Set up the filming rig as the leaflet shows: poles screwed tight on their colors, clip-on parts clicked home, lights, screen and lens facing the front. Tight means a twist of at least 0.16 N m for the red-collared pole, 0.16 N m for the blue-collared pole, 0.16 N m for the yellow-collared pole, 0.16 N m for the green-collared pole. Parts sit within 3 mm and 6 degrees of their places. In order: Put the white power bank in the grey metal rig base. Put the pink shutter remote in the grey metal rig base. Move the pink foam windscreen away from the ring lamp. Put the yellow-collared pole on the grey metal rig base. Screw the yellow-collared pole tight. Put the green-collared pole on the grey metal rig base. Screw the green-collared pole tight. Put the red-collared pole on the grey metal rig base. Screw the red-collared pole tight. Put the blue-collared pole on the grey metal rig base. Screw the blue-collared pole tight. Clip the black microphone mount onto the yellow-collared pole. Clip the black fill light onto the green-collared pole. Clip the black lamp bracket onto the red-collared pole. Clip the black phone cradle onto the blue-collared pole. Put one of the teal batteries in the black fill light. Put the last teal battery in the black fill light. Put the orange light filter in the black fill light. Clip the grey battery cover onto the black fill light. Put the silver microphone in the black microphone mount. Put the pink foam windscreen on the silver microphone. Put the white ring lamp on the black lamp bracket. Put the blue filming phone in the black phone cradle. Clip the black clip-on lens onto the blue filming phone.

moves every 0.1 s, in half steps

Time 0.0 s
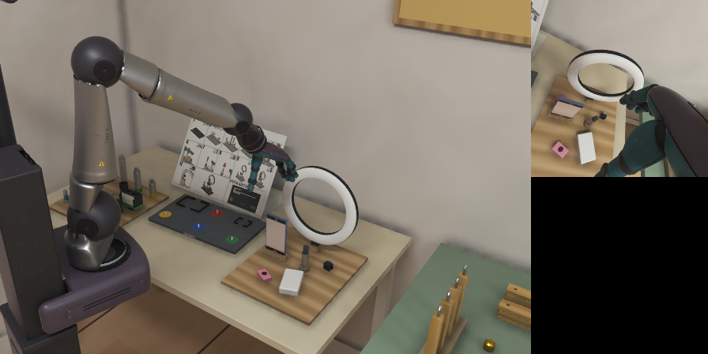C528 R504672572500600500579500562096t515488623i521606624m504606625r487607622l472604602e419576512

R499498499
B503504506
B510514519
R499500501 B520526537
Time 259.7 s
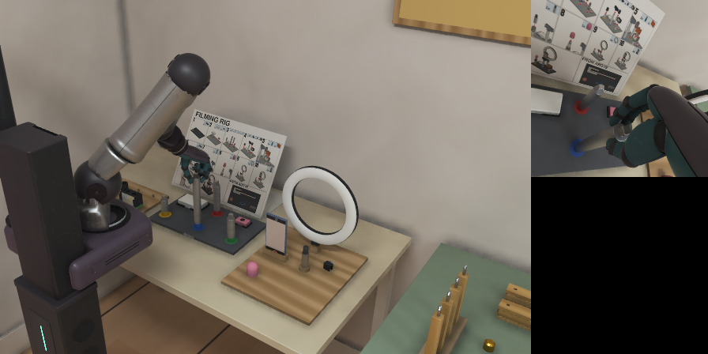C528 R448708640499600501590500543016t515531624i524561625m506563625r490541557l478541552e456598563

R501498497497642499500e487530624
R500498496497642499500r500501499l500501499
R500498496497644499500
R499498494497644499500
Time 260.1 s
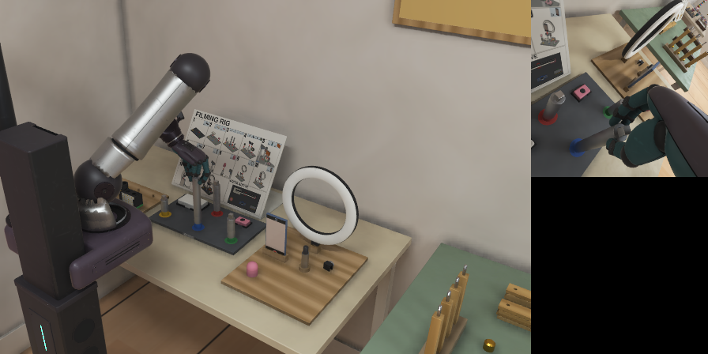C528 R448708640500600501596501471016t515531624i524561625m506564625r490542556l478542551e454603582

R499498494498642501500e508550563
R497498495498642501500
R497498495498624501500
R497496495498580501500
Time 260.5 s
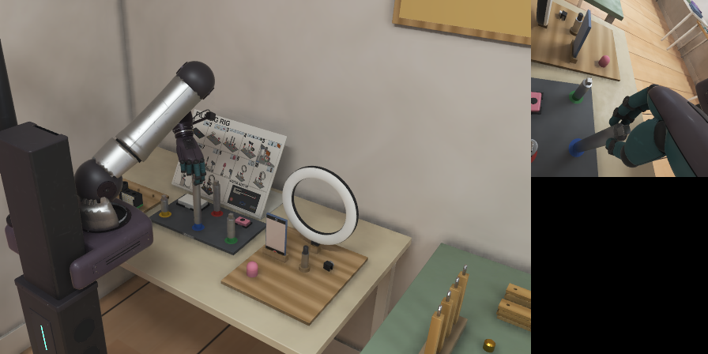C528 R448708639500600500536500407016t516531624i524561625m506563626r490542556l478542551e456611591

Rt500512497i499495499m500494498
R495498496500510500500t500502500i500499500m500499500
Rt500498500i500502500m500502500
R496498497t499497500i500504500m500504500
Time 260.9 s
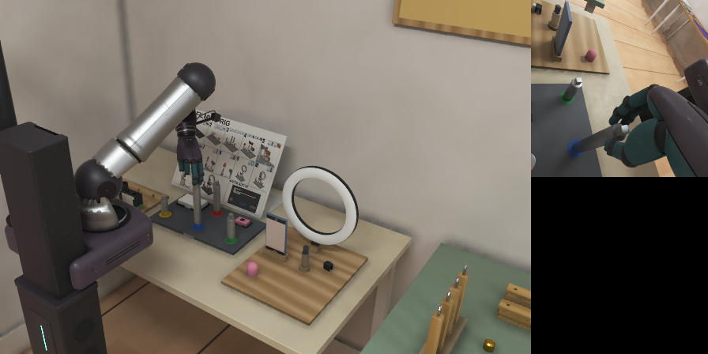C528 R448707639500600500527499404021t517528625i525563625m506565626r490542556l478542551e456612592

Rt499497500i500504500m500505500
Rm500503500
Rr500499501l500499501
Ri499501500r500497503l501498504
Rt499500500i499501500r500499506l500499503
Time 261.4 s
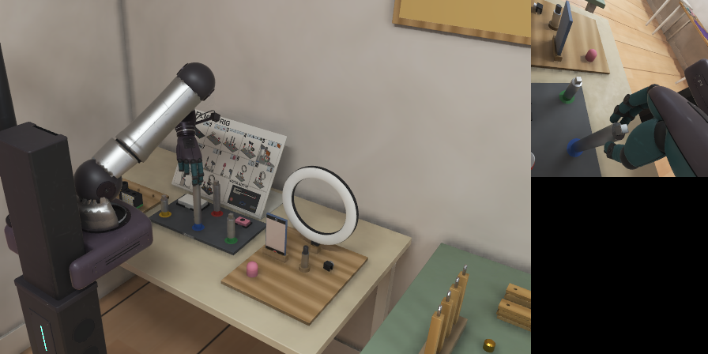C528 R448707639500600500527500404027t516526625i525566625m506568626r490541557l478541552e456612592

Ri499501500r500499505l501498505
R501500497501482502500l500500503
R501500497501440502500i500501500r500500502l500500503
R501500497500396500500r500500502l500500502
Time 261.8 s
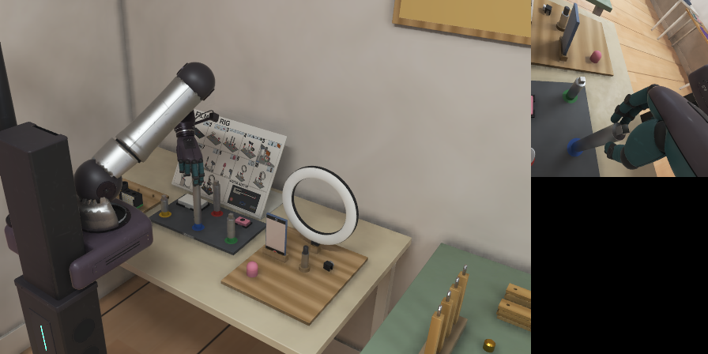C528 R448708639500600500533500405027t515526625i524567626m506568626r490540562l478540557e456611591

R499498498500370500500r500500502
R499498498500360500500r500500502
R500498500502358499500r500500502l501500501e500458430
R499498498502358499500
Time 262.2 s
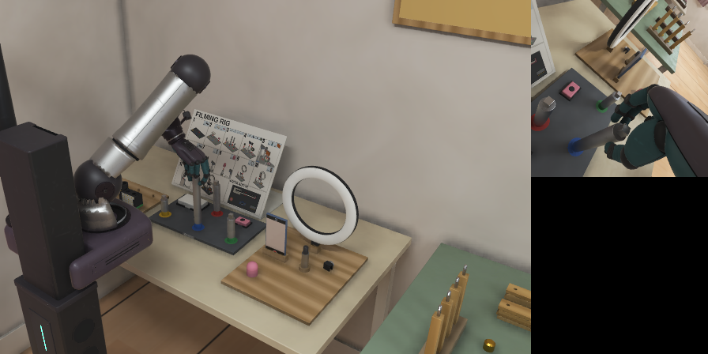C528 R448708639499600500593501463027t515526625i524568626m506568626r490540565l478540559e454604584

R499498498502358499500l500499501
R498496496502358499500e512466384
R496498497502358499500
R496498497502362499500t500507500i500494500m500494500e519490371
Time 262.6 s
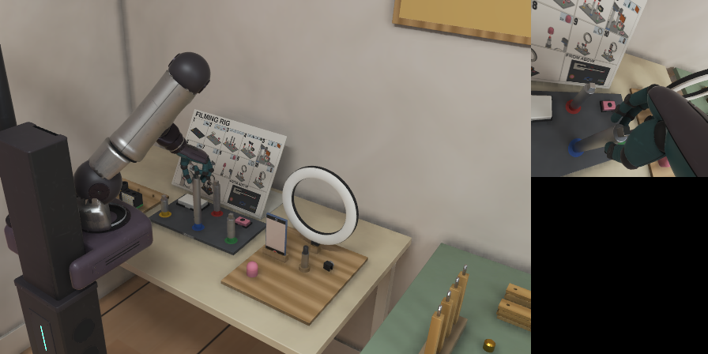C528 R448708640500600499589501545027t515526625i524568626m506568626r490540566l478539560e456598566

R498498496502372499500l501500500
R498498496501382502500t500507500i500494500m500494500e505498405
R500496496503414501500t499504499i500499500m500498499
R502496499503452501500t499511496i499496498m500494497r500501499l500500499
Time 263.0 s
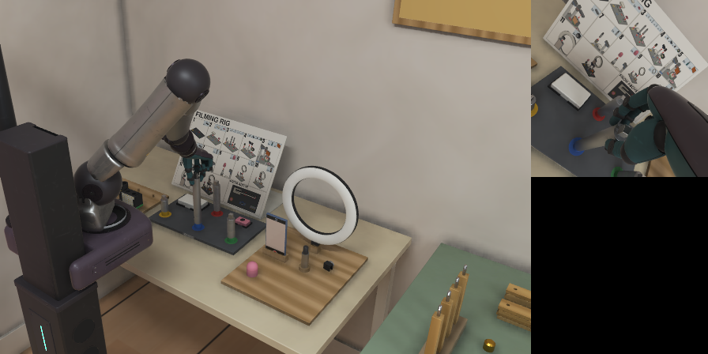C528 R447708639500600499538501592019t516530626i524563626m506565626r490540566l479539560e457597549

R502498499503510501500t500518493i498492497m500491495r500500497l500500497
R500498500501562502500t501522492i498490497m500488495l501500497e508508532
R500498500502602499500t500517495i499494498m500491497r500500497
R503496501502624499500t500516495r500500497l501501497
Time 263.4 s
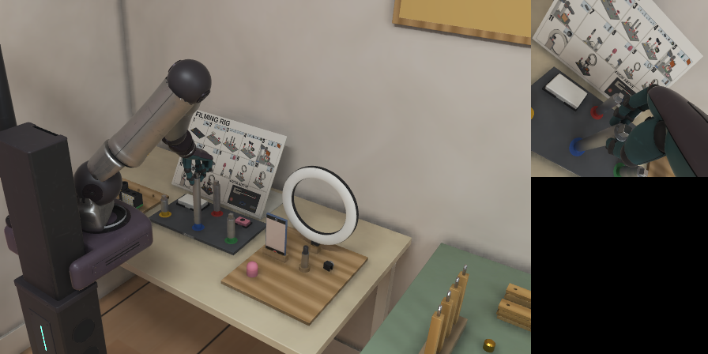C528 R447708639499600499558501581017t516531624i524561625m507564625r490540563l479539557e458598553

R502496499501636497500t500518494i499493498m499490496e486508622
R502496499499642498500t501520494i499492498m499489496r500500497l500500498
R501496497499644498500t501522493r500500497l500500498
R500496496497642499500l500500498e490536611
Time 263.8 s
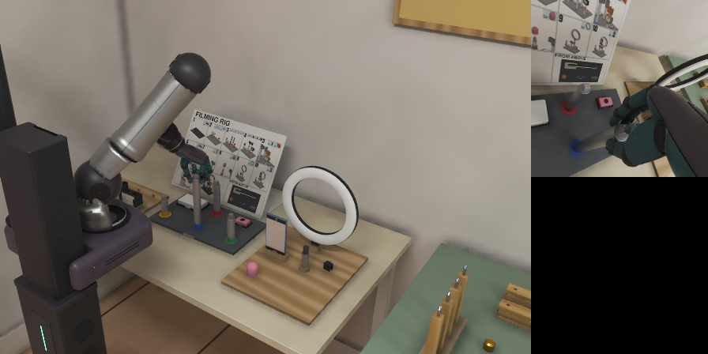C528 R448708640499600501599501513016t515531625i524561625m506564626r490540559l479540554e455600574

R499496494497642499500r500501498l500501498
R499498494497644499500
R499498494498644501500
R499498494498642501500i498492497m500489495r499501499l500501499
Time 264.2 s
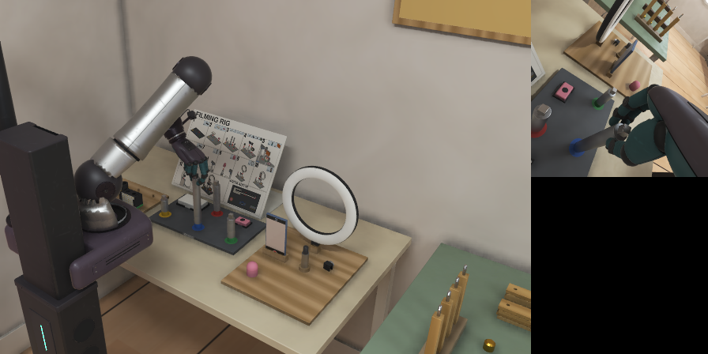C528 R448708640500600501575500433016t516531625i524561625m506564626r490541557l479540552e455607588

R497496495498624501500
R497496495498580501500
Rt500513496i499495498m499493497
Rt500502500i500499500m500499500
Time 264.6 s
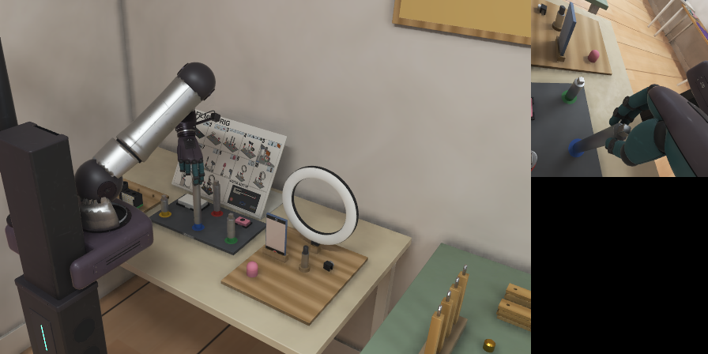C528 R448708639500600500528500404017t517531625i524561625m506564626r490541557l478541551e456612592

Rt500498500i500502500m500502500
Rt499497500i500504500m500504500
Rt498495499i500505500m500506500r500500502l500499501
Ri499505500m500503500r501498503l501498503
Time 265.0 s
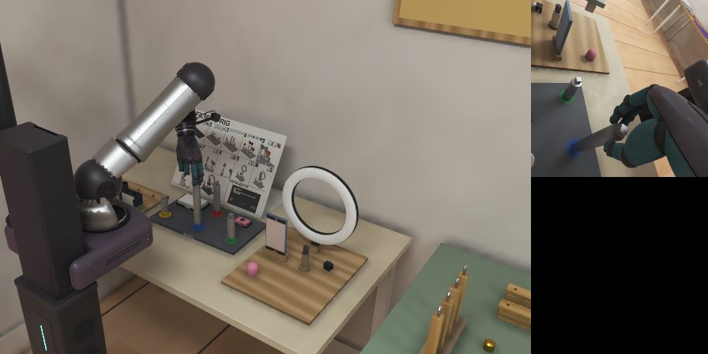C528 R448707639500600500527500404025t517527625i525565625m506568626r490541557l478541551e456612592

Rt498498499i499503500r500499506l501498505
Rt499500500i499501500r500500504
R499500498500484500500t499501500r500499503e504502498
R499500498500440500500t500501500m500499499r500500502l500500502
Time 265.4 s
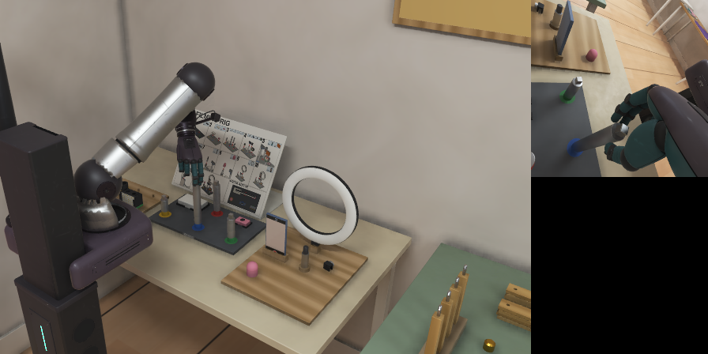C528 R448707639500600500529500404029t515525624i524568625m506569626r490540563l479539556e456612592

R499500498500396500500r500500502
R499498498502368499500r500500502l500500502
R500496500502360499500r500500502l500500502
R500496500500358500500e500456430
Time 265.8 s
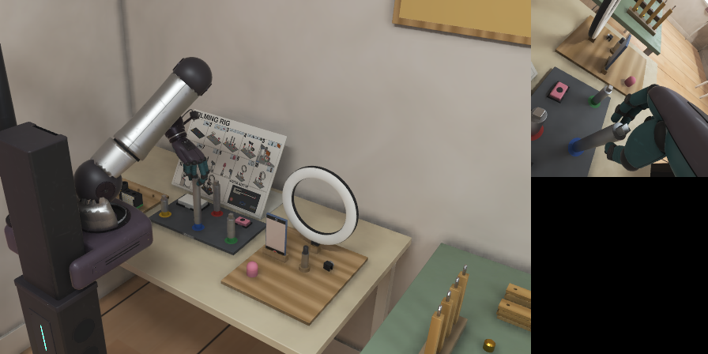C528 R448708639500600500583500444028t515525624i524568625m506568625r490540565l479539559e455606587

R499498498500358500500
R499498498500358500500
R498498496502358499500e514468383
R496498497502358499500
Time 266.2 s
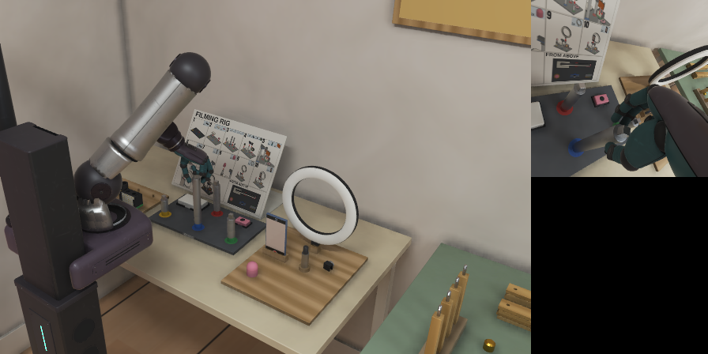C528 R448708640500600499597501525028t515525624i523568625m506568625r490540566l478539559e456600571

R497498495502360499500t500509500i500495500m500491500
R497498495502370499500t500510500e515498380
R497498495501382502500t500502500i500495500m500495500
R499498498503414501500t499498499i500495500m500501499
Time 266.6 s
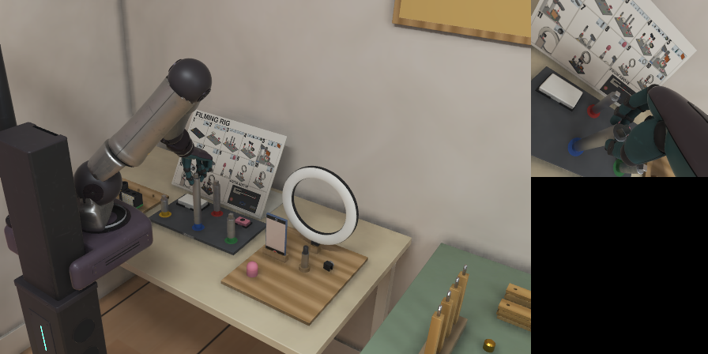C528 R447708639501600498550501586019t516529625i524564626m506564626r490540566l478539559e458598551

R500498500503452501500t499501499m500498499
Rt500512497i500497499m500494498r500500499l500500499
Rt501519495i499495498m499491497r500500497l501500497
hold
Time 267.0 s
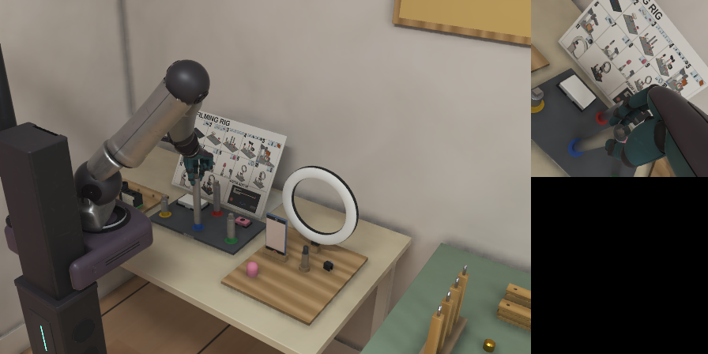C528 R447708639501600499531500595018t516530624i524562625m506563626r490540565l479539558e457597548

Ri499495498r500500497l501501497
Rr500500497l501501498
Rl500500498
R499498498501510502500t501518495i499494498m500491497r500500497l500500498e507506501
